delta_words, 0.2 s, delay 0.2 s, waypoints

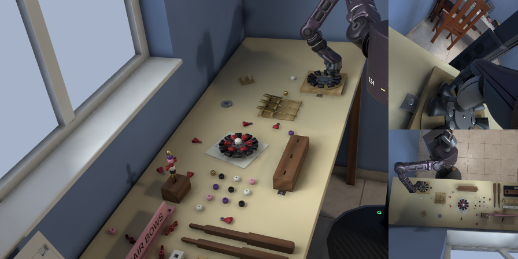R 440 985 1775, 2 100 -1, 80 -2 -60, 7, tips 13 25 104, 13 52 105, 5 37 60, -8 34 53, -18 33 48. Base. Camera 1021, -7 55 83, 99 13 0

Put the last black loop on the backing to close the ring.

R up 16 cw 7 close 7t501503499i500497499m500500501r500500500l500500500 B500500500
